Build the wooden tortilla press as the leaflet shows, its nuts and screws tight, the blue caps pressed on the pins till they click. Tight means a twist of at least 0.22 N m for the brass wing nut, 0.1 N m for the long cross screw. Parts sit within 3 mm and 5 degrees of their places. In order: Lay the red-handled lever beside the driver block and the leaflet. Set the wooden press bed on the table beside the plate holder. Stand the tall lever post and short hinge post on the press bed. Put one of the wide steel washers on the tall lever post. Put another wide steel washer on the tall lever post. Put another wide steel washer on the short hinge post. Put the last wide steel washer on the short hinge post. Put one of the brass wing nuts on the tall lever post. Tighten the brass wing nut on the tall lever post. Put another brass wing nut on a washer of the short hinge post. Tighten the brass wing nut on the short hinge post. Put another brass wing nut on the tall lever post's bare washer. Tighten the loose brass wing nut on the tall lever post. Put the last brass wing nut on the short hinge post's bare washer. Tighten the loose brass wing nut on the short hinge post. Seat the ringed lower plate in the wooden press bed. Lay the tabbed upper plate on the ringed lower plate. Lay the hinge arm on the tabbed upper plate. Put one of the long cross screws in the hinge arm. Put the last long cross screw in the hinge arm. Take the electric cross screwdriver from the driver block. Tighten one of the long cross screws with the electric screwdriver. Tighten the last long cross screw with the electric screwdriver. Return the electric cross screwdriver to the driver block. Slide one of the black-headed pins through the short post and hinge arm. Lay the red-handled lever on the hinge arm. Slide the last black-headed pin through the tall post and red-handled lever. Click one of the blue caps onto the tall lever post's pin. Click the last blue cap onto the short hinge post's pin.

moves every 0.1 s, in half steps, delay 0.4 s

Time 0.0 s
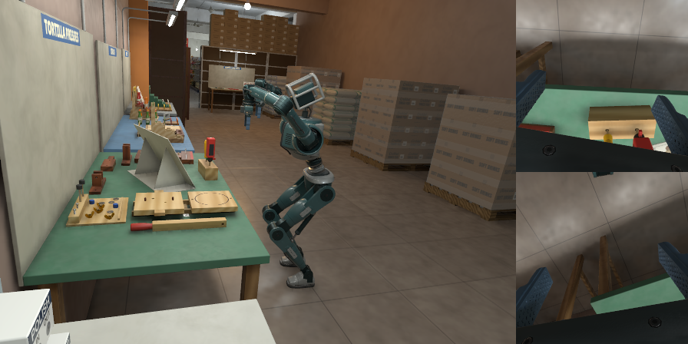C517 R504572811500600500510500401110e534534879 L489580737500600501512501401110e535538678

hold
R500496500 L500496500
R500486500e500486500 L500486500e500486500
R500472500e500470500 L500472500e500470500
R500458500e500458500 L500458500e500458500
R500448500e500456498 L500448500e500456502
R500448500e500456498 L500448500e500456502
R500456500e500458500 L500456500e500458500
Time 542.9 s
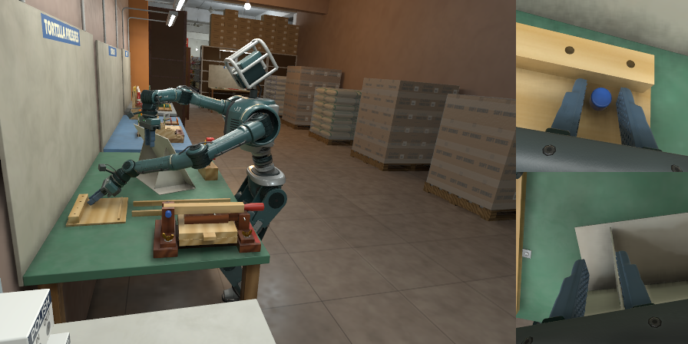C517 R382592623500600500429500570029e403537695 L336644569428566477469500595032e447585572

hold
hold
L502498501
L502488501500500500496
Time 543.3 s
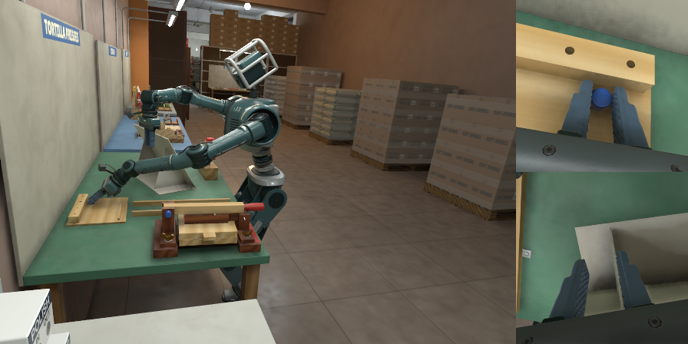C517 R382592623500600500429500570029e403537695 L336644569428566477469500595020e447585572

L500464500
L501446498
L501448498
L500462500
L500478500
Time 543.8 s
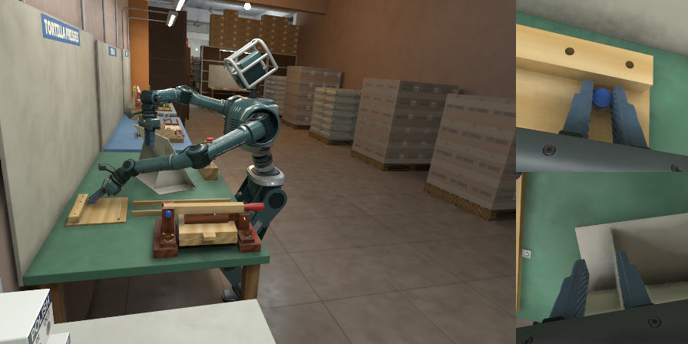C517 R382592623500600500429500570029e403537695 L337643569429566477469500595019e447585571

L500494500
hold
hold
L514496508509496497500
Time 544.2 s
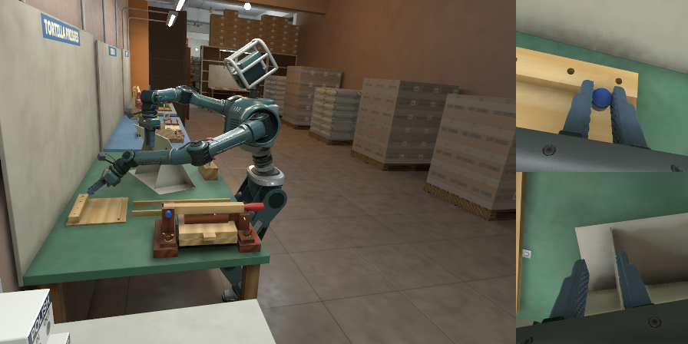C517 R382592623500600500429500570029e403537695 L337632569428566477469500595019e448581567

L530490517522490496500
L552482528542484494500e534494456
L572478540557480490500e545494447
L584472546565476486500
L593470553568472483500
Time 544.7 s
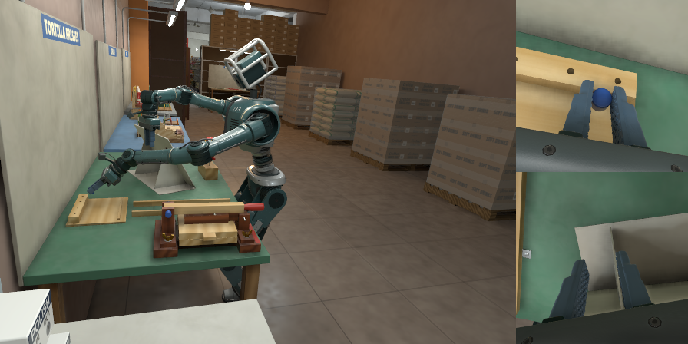C517 R382592623500600500429500570029e403537695 L338632570429567478468498595019e448580566

L593468553569470479500
L595468553568468474500
L593468553565468469500
L595466553563468464500
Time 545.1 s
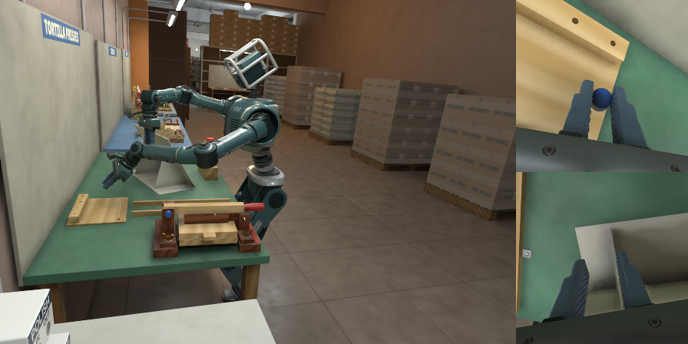C517 R382592623500600500429500570029e403537695 L352627578436576495454467582019e458580556

L595466553559468461500e538494476
L595466553557468456500e538494478
L597466554554468451500e535494481
L597464552551468448500
